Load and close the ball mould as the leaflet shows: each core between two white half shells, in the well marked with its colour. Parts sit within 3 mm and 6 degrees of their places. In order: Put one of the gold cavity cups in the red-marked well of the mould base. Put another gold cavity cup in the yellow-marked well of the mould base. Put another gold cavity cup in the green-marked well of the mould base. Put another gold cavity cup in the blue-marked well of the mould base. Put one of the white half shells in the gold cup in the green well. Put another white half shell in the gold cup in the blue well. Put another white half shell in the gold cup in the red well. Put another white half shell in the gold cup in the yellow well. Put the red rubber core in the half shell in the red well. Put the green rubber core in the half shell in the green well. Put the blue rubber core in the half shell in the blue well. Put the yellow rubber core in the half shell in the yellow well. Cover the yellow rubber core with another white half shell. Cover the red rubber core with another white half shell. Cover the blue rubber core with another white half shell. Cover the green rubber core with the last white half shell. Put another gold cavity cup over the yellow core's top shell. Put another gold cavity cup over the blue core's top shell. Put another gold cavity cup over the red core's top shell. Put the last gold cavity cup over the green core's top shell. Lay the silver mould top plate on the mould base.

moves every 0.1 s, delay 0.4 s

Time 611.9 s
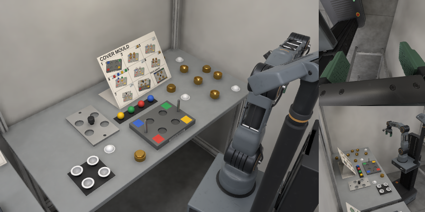C540 R633689510500600499551501586094e584634441

hold
B499500497
B498500488
B495500475
B493500462
R501500499 B491500452
B489501442
B487501433
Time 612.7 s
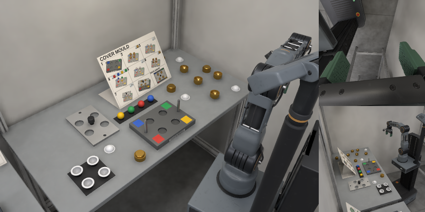C540 R635689509500600499553501585094e585634441

B486501426
R501500500 B485501423
B484501419
B484501418
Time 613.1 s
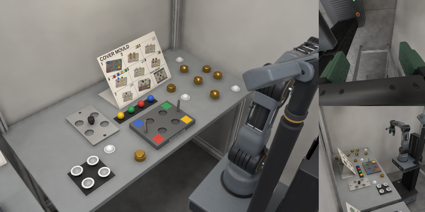C540 R650689500500600499565501576094e590634440

B484501419
B485501424
B486501429
B488501436
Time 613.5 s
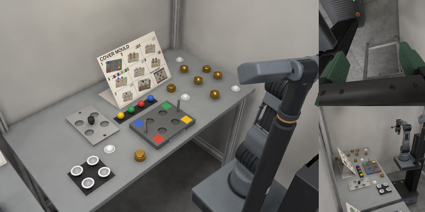C540 R670689481499600499580501560094e598634436

B489501445
B491501455
B493500465
R499500501 B496500477
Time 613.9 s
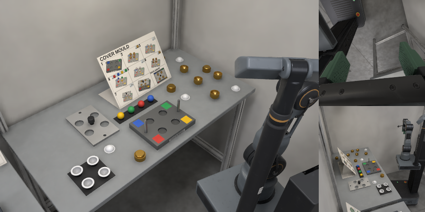C540 R685689459499600499591501541094e605634431

hold
B505500502
B517500512
B530501521
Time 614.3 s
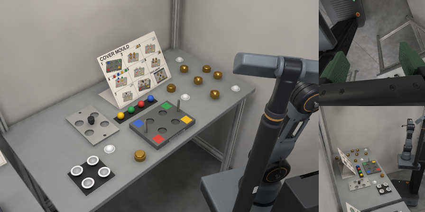C540 R691689445499600500596501529094e609634427

R499500504 B543501530
B553502536
B560502539
B564503543
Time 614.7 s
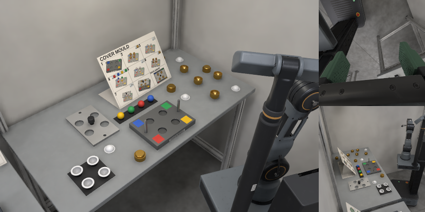C540 R690689450499600500595501530094e608634429

B566503544
B564503542
B560502538
B552502534
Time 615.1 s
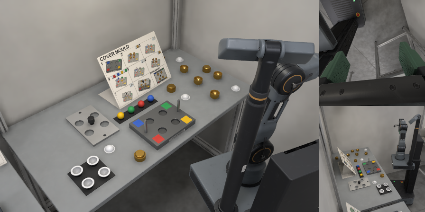C540 R677689481499600499592501540094e599634449

B543501528
B531501520
B519501511
hold
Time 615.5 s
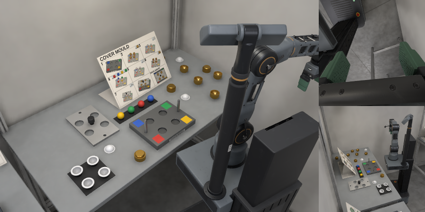C540 R659689514499600499586501551094e585634473

hold
hold
hold
hold
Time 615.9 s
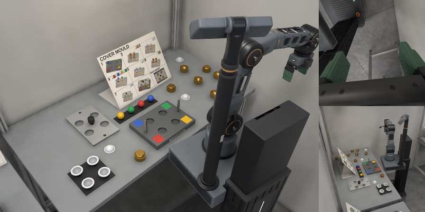C540 R650689528500600499583501555094e577634485

hold
R494507512500500500472 B500500500
R486514525500499500500
R481520537500498500500
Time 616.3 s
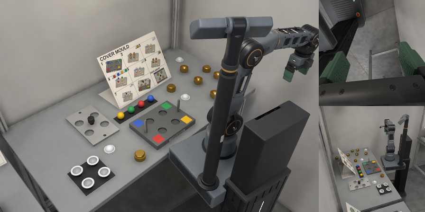C540 R650689527499600499583501555094e577634485

R478523541500498500500
R477525544501498500500
R476526545501498500500
R476525545501498500500
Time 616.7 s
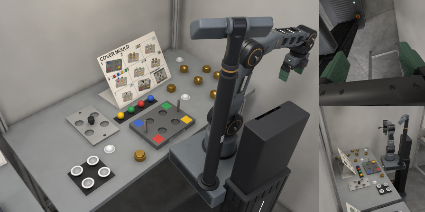C540 R646693533500600499583501556094e577634486

R477525544
R477525545501498501500
R477525545501497501500
R476526545
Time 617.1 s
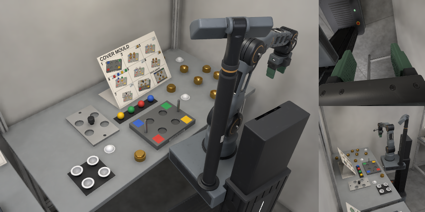C540 R637704551500600499581501558066e579635491

R476526545500498500500
R477525544500498500500
R477525544501497500500
R477526544
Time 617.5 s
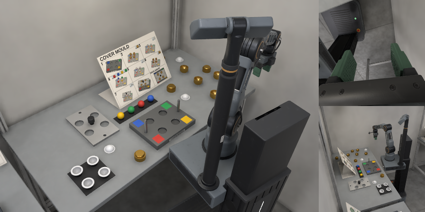C540 R627714570499600499579501561066e583637500

R477526544501498500500
R477526545501498500500
R477526544501497500500
R477527544
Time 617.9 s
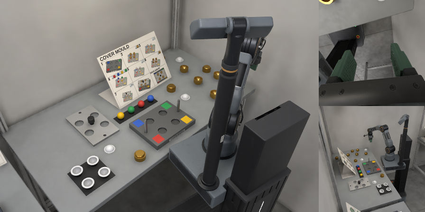C540 R617725588500600499577501564066e585642514

R477527545501498500500
R478527544501498500500
R478528543501498500500
R478529543501498500500
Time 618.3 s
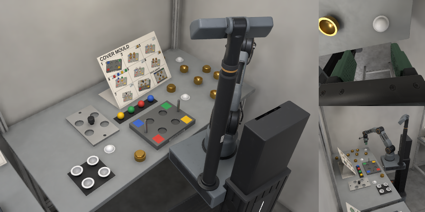C540 R607736606500600499575501566066e584652529

R479528541501498500500
R483525533
R488520523
R495512512
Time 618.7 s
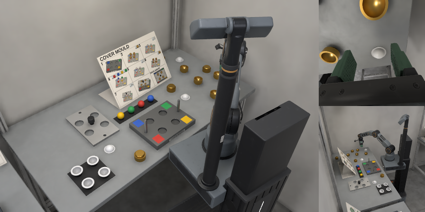C540 R597747624500600500573500568066e582666543

hold
R500500501
hold
hold
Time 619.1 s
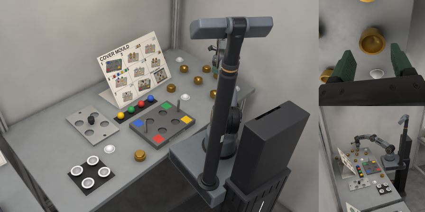C540 R590757636500600500572500569066e579685554

R500510500500499501500
R500518499
R500520500
R500516500500500500460
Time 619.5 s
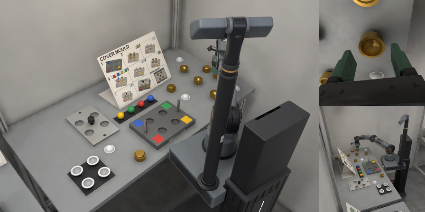C540 R590757636500600500572500569066e579687554

R500510500500500500460
R500505500500500500460
R500502500
R500501500500500500460
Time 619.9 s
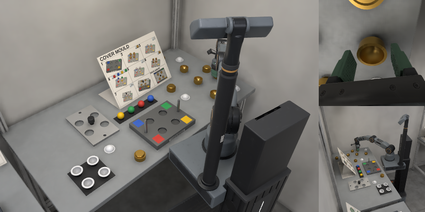C540 R590764636499600500572500570066e579689555

R500500500500500500460
R500500500500500500490
R500500500500500500490
R500500500500500500490
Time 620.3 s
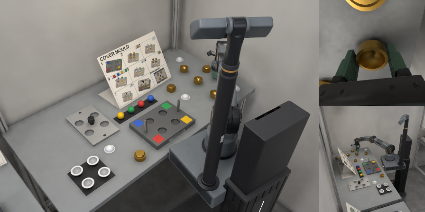C540 R590766636499600500572500570054e580691556

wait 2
R500485499
R499468498
R495451494
R490446486
R484449477
R479458469
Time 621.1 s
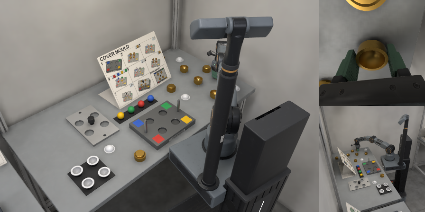C540 R590765636499600500572501570054e580690555

R474468462
R470476458
R468484454
R467490453
